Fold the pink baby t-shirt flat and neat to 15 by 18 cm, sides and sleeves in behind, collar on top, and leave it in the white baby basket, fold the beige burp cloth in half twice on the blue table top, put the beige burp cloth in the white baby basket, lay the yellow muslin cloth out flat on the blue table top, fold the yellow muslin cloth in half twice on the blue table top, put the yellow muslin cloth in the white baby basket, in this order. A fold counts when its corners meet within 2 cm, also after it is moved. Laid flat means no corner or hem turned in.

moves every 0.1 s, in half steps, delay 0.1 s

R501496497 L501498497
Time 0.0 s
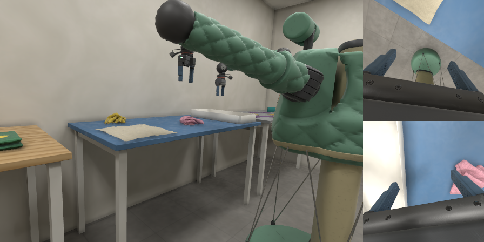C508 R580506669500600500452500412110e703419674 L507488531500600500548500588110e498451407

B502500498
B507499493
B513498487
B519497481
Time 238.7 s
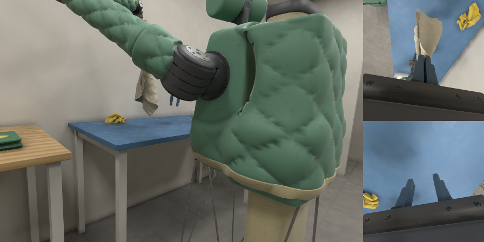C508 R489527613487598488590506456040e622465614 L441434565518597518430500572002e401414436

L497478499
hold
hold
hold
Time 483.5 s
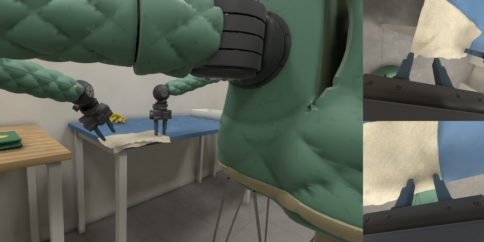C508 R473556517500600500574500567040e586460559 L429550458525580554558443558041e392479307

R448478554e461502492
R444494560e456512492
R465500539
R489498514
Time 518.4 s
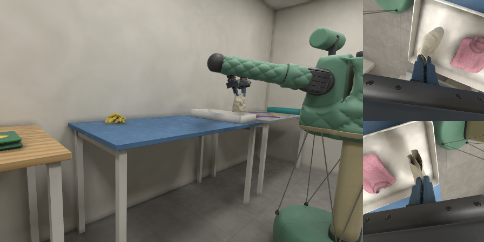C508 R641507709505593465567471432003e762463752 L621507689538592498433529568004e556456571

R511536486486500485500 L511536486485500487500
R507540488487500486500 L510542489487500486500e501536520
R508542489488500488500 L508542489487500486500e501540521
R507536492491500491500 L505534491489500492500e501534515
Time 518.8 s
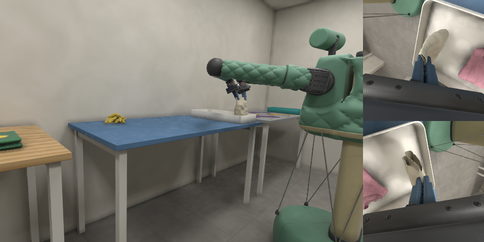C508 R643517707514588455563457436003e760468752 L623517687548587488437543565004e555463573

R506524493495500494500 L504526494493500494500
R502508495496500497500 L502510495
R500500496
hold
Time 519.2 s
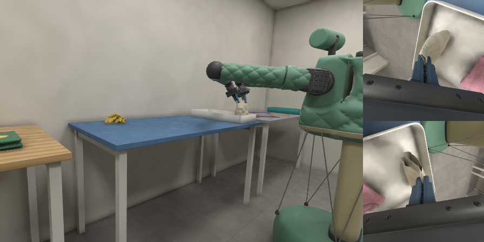C508 R644520706517586452562453437003e760470752 L623520686550585485438547563004e555465574

L501496497
hold
hold
hold
hold
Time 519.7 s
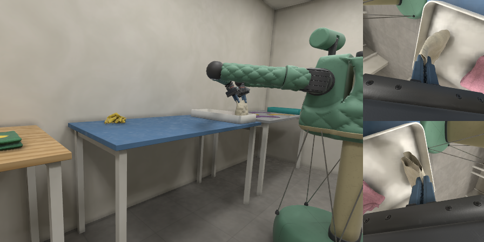C508 R644520706517586452562453437003e759470752 L623520686550586486438547563004e555465574

R502496499 L501498497
hold
R501498497
hold
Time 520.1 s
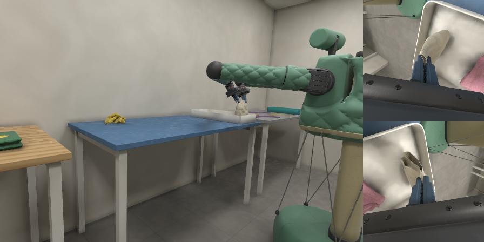C508 R644520706517586452562453437003e760470752 L623520686550586486438547563004e555465574

R504498494 L504496494
R511498486499500498500 L513498485499500498500
R520498477498500496500 L520498477498500496500
R526500470496500495500 L525500473496500497500
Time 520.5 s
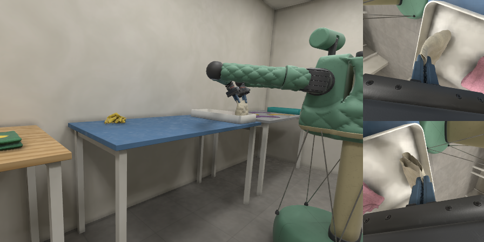C508 R646521704518586452561452437003e761471752 L626521684551585485439548563004e555466573

R523502474496500495500 L523502474496500495500
R516506482496500495500 L517508481496500495500
R510508489 L508512489496500497500
R506512493496500497500 L504514494496500497500
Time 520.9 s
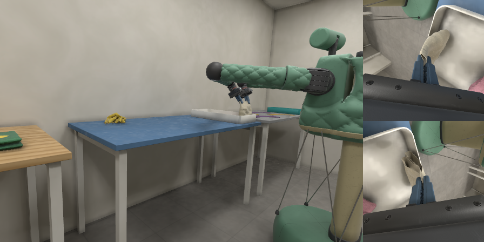C508 R650522700520584450560449439003e763472753 L629522680553583483440551561004e554468572

R501514497496500497500e487510500 L501514497496500497500
R491514504496500497500 L494512505498500496500
R482510513498500496500 L485510514498500496500
R477512522497500495500 L475512523496500497500
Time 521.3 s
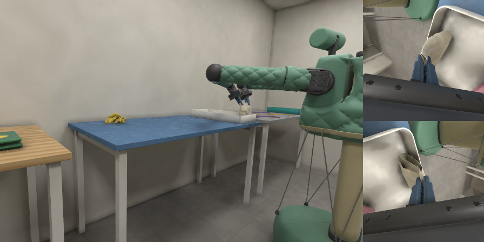C508 R649525701522582447559446440003e760474752 L628525681555582481441554560004e555471574

R472514529496500497500 L469514528496500497500e510514531
R468520531496500497500e454518496 L468520531496500495500
R466524532498500496500e451512495 L466524532
R463528533498500496500e448516494 L465528534498500496500
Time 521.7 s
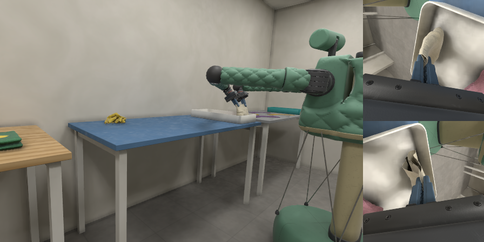C508 R642530708524580445557443442003e754476752 L622530688557579478443557559004e557472579

R466536532e448526494 L466534532
R467534533 L466534532
R468536531504500503500 L468540531502500504500
R471540527504500505500 L470540530504500505500
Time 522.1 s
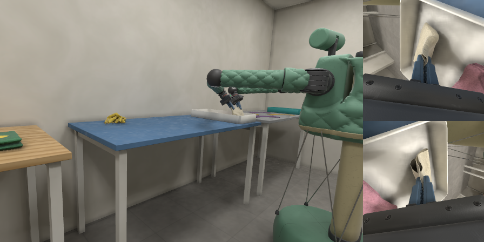C508 R634538716525579445557442442003e746480751 L614538696558578478443559558004e559478585

R475540523504500505500 L476538525505500506500
R479536521504500505500 L478536519505498506500
R482534518507500506500e472516493 L481534516507500506500
R484532512507500506500e472512493 L485530514506500504500
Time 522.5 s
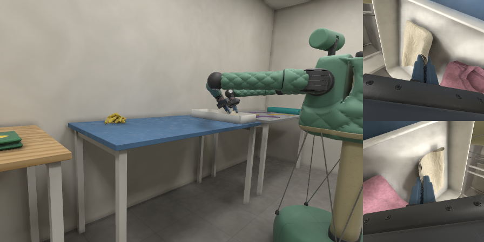C508 R629547722522582447559445440003e742484750 L608547702555581481441554560004e560482588

R486524509504500505500 L487524510504500505500
R490520507504500503500 L490520507
R494516505504500503500 L494518505504500503500
R496510502 L496512502
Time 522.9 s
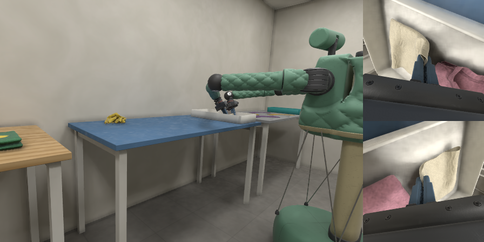C508 R626554724520584450561449439003e741486749 L605554705553583483440551562004e561484590

R498504501 L499506498
hold
R501498497
hold
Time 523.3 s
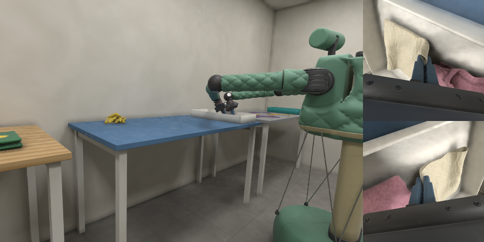C508 R626555725520585450561450438003e740486749 L605555705552584483440550562004e561484590

hold
L499498498
hold
R501496497
L501496497
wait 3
R503502496501500502510 L502500495501500502506
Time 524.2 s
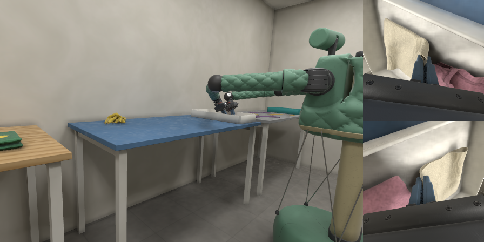C508 R626555725520585450561450438003e741486749 L605555705552584483440550562004e561484590

R504506494501500502514 L506502493501500502513
R506502493 L507500492500500500500
R506496493500500500507 L507496492500500500507
R506492493 L505492491
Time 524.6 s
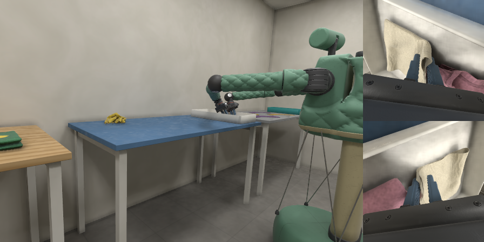C508 R627556724519585450561450438024e742487750 L607555704552584484439550562024e560484589

R504492494 L504492494
R496492500 L499488498
R488490508 L492484506
R485482516 L485476511
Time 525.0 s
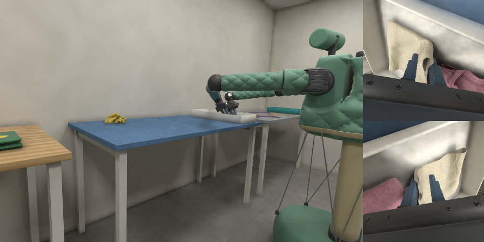C508 R625554725519585450561450438024e741487749 L606553704552584484439550562024e560483589

R485472520 L483468510
R483456521e463484493 L479454512
R484442523 L476442514e511482523
R489422523 L474428510
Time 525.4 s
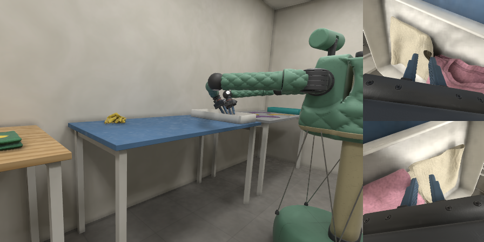C508 R622544731519585450561450438024e738482749 L600542708552584484439550562024e561479591

R493416519 L478424504
R497446508 L488454499
hold
hold
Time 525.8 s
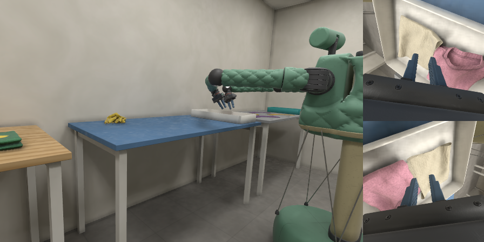C508 R621535733519585450561450438024e738477749 L598535708552584484439550562024e561475591

hold
R504494498504496505500 L498492490501500502500
R505490497507488510503 L495486480504500503503
R505486496508482516500 L493480472505500506500
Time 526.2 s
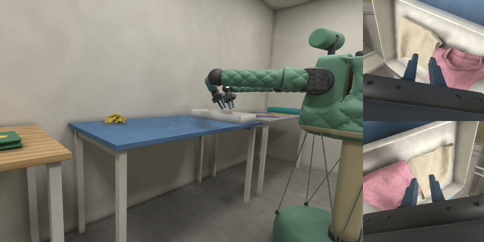C508 R622535733518587453565454440027e739476749 L597534707551585484439548562024e560474588

R505488496509478520500 L490476465506500508504
R506490499511474519500 L486472460507500510500
R505492497511472519503 L484472457508502512500
R505494496511472519500e498500501 L482470449509502514500e486476451
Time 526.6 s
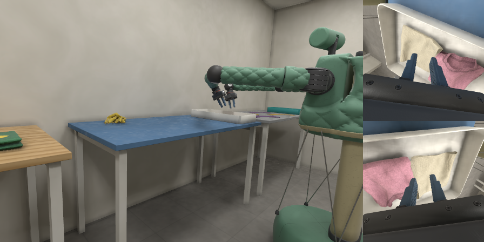C508 R623533733513592463582469451030e743476750 L595529699544589489436540565028e556469579

R505496496510472517500 L479464441510500515505
R506496495510472515500 L477458438510500517500
R506500495510470515500 L479458437512502516500
R508504494509468514500 L481462441510502517500
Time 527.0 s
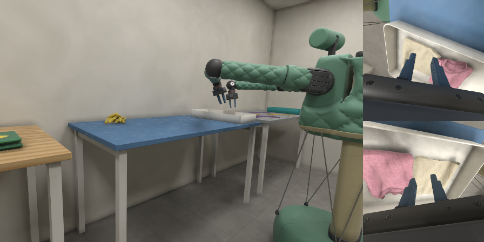C508 R624533732508596473595485471030e747475751 L590520684531595497432524569033e553462562

R507506492508468512500e497504499 L480464443510502515504
R508506494508470512500 L481466447509502514500e494484450
R508506494508470512500 L482468449509500514500e496480453
R508506494510468511500 L484468452509500514500e496482455
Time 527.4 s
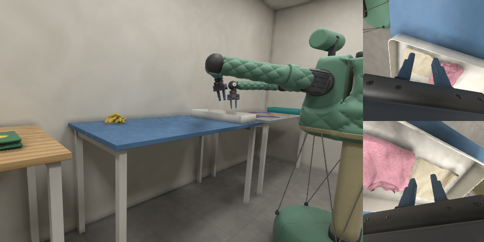C508 R625535731505598480599493491030e750474751 L585513674521598503430513570037e551456547

R509512491510468511503e498522501 L488476457505502511500e499502485
R508510494509468509500 L489474463505502511500e499494470
R510514493508468507500 L488476466507500510503
R509512491508468507500 L490478469506500508500
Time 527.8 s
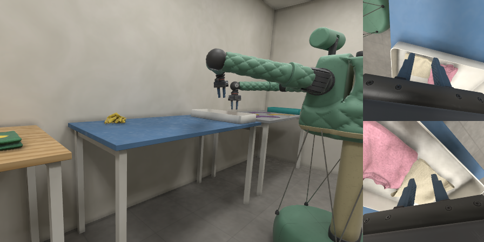C508 R627538729502599487599500516033e752476752 L582509666513599508430504571037e551453537

R510512493509466509500 L494482474503500507500
R510514493508466507500 L497488484
R510516493507468506500 L500492491501500502500
R508518494507468506500e496510500
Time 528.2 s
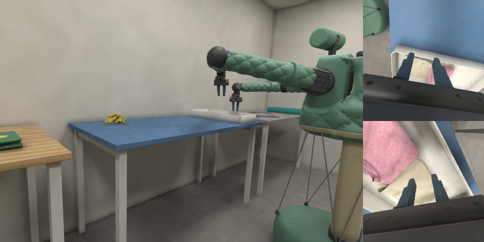C508 R629542728499600494591503540033e754478752 L581506662510599510430500571040e551453532

R506520495507468506500e496506500
R505518496506472504500
R505518496504478503500
R503520496503482501500
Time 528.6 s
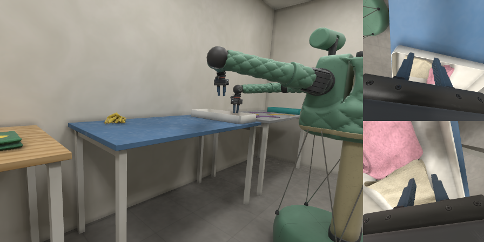C508 R629547727497600497581504559033e755479752 L581506662510599510430500571040e551453532

R502522499500484500500
R502524499500484500500
R502524499500488500500
R502518499500490500500
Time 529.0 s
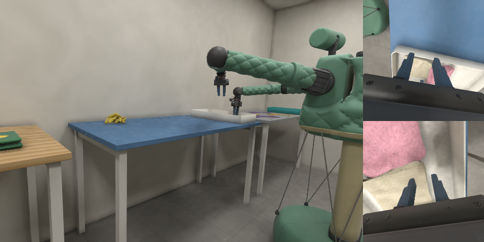C508 R629552727497600497574504568033e755482752 L581507662510599510430500571040e551453532

R504510498500494500500
hold
R502500499
hold
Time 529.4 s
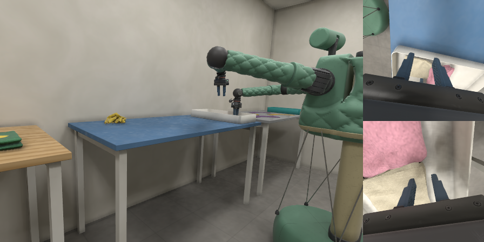C508 R630554727498600497572504570033e755483752 L581506662510599510430500571040e551453532

hold
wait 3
L504496500
R504496500
hold
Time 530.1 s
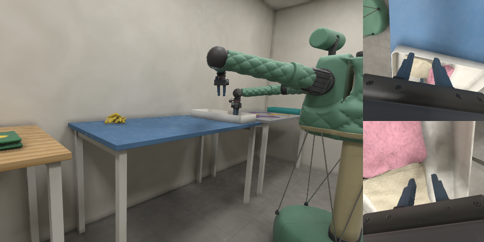C508 R630554727498600497572504570033e755483752 L581506662510599510430500571040e551453532

hold
hold
R492512502
R485524505
R488524503
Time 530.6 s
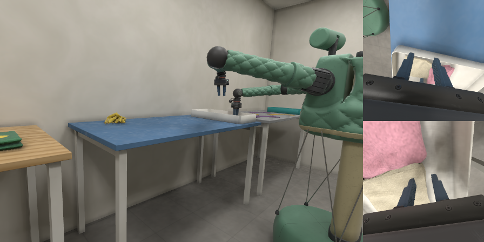C508 R628556728498600497572504570033e753484752 L582506662510599510430500571040e551453532

R496516502 L502498499
R502510499
R504504498
hold
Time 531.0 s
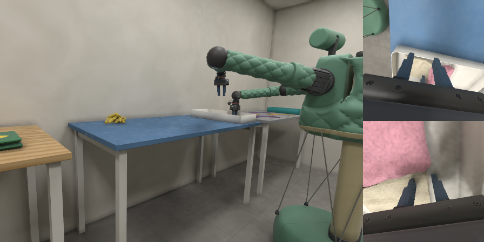C508 R627560728498600497572504570033e752486751 L581507662510599510430500571040e551453532

R502500499
hold
hold
R502500499499500503495
R501498497497500504491
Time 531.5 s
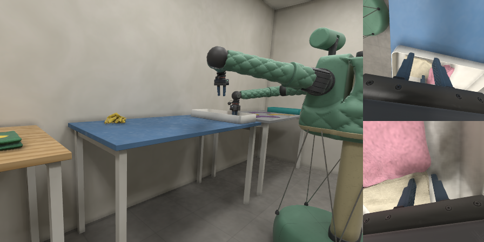C508 R627560728497600497572504570033e753486752 L581507662510599510430500571040e551453532

R500498496e486502498
R498500496500500500489
R498498496
R498498496499500503496
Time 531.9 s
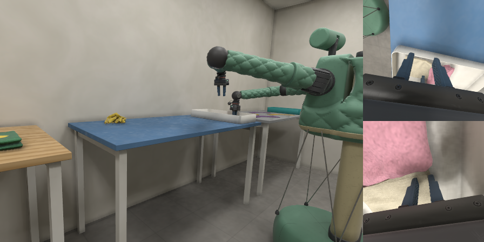C508 R627560728496600496572505570021e752485752 L581507662510599510430500571040e551453532

R498498496
R498498496498500501496
hold
R498498496500500500496
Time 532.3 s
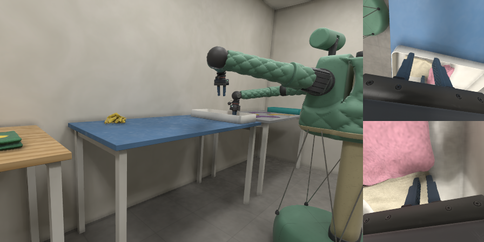C508 R626560727495600495572507570015e752486751 L582507662510599510430500571040e551453532

hold
R500498496501500502497
R500498496500500500500
R498498496501500497495
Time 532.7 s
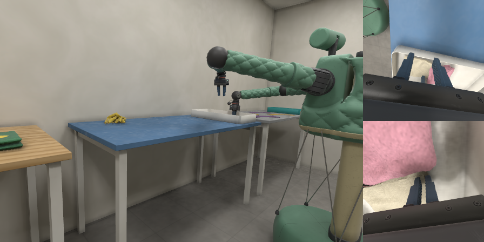C508 R625560726495600495572507569009e752486751 L582506662510599510430500571040e551453532

R497496495506500495500
R497498495509500491500
hold
R501500497503500496500
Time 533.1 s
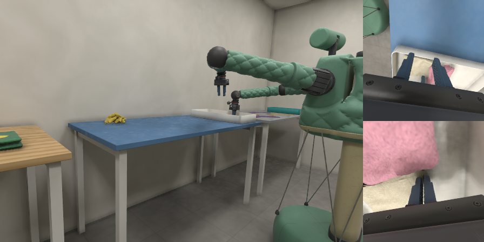C508 R625559726499600499572501570004e748484751 L581507662510599510430500571040e551453533

R502502499502500499500
hold
hold
R502498499
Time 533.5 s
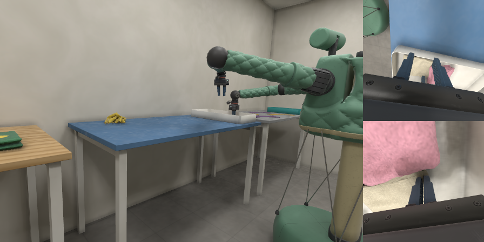C508 R625559726500600500572500570004e747484751 L582506662510599510430500571040e551453532

R501494502
R500492504500500500490
R501494506
R499496507
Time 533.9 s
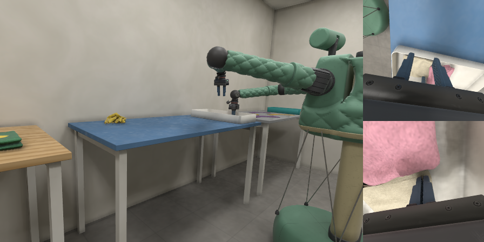C508 R624558727500600500572500570002e747484751 L581507662510599510430500571040e551453532

R499498507
hold
hold
hold
R503498505
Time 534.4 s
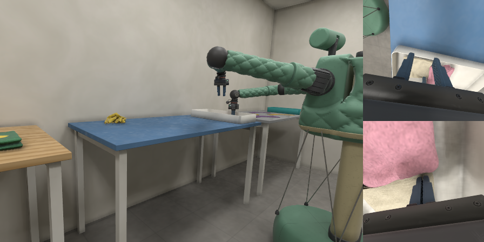C508 R624558727500600500572500570002e747484751 L581506662510599510430500571040e551453532

R502500510
R503502512
R504504509500500500510
R505504506500500500507
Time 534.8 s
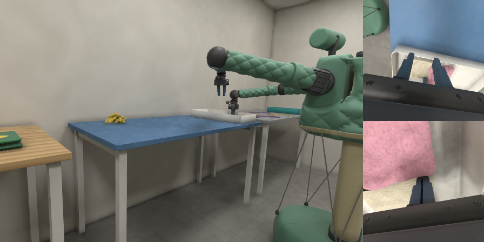C508 R624558730500600500572500570003e748484751 L581506662510599510430500571040e551453532

R506502504501500502510
R506496504
R506496504500500500511
R506496504
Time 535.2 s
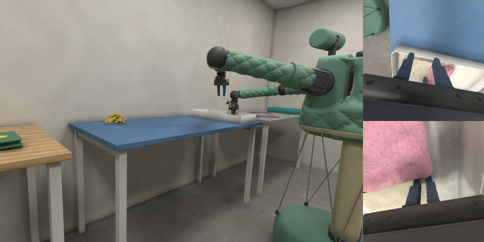C508 R625559731500600500572500570019e749484751 L581506662510599510430500571040e551453532

R506494504
R505486502
R504472498
R512454492e496480500
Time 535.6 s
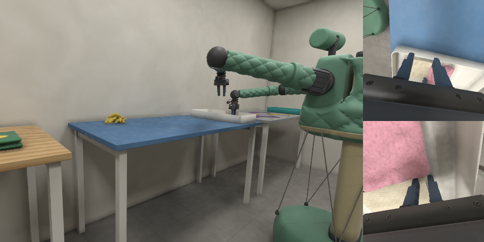C508 R626556731500600500572500570019e750483751 L581507662510599510430500571040e551453532

R524440484
R537426476
R545426470
R532454478
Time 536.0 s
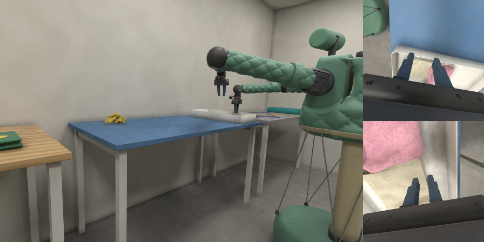C508 R633540726499600500571500570019e757476752 L582506662510599510430500571040e551453532

hold
R502498499
hold
hold
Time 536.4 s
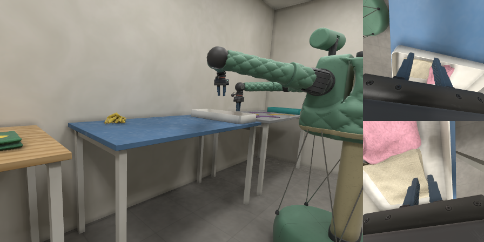C508 R634540726500600500572500570019e758476752 L581507662510599510430500571040e551453532

R504496498500504500500
R505496497498510501500
R509494496499518503500
R511494495499524503500e500502500
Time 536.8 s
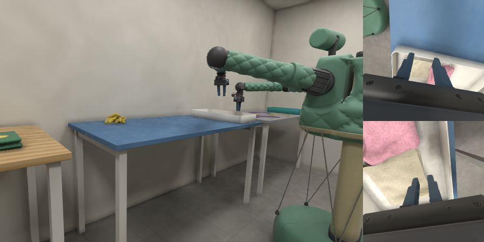C508 R635540725499600499577501564019e759476752 L582506662510599510430500571040e551453532

R513494494496530502500e507502501
R513494494495532503503e504506500
R515494495495534504500e509506500
R513490496497534504504e512504501
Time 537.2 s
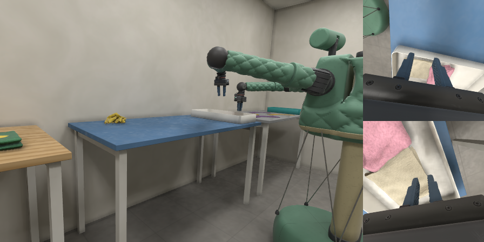C508 R637539724497600497590505544021e763475753 L581507662510599510430500571040e551453532

R514490493495534503500
R514494493494536501500
R515494495494536501500
R513492494495534503500
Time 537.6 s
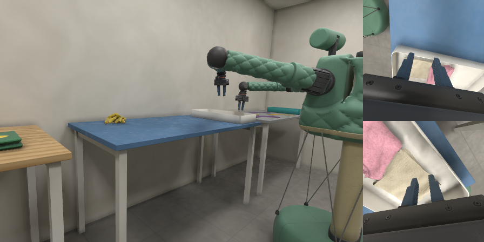C508 R640538723494600494599507515023e767476753 L581507662510599510430500571040e551453532

R514492493495534503500
R514492493494534501503
R513492496494534501500e509502500
R513492494494534501504
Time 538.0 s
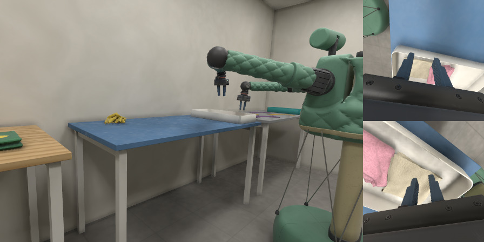C508 R643537722491599492599508492026e772476753 L582506662510599510430500571040e551453532

R514492493493534499500
R514494493493534499500
R513494494494534501500
R513492494493532499500
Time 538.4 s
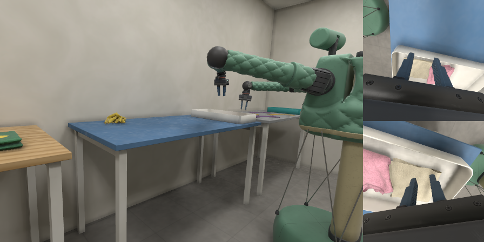C508 R645536721488599489594507466027e776477753 L582507662510599510430500571040e551453532

R514492493493534499500e506500499
R514492493493534499503
R513492494493530499500
R511494495493526499500
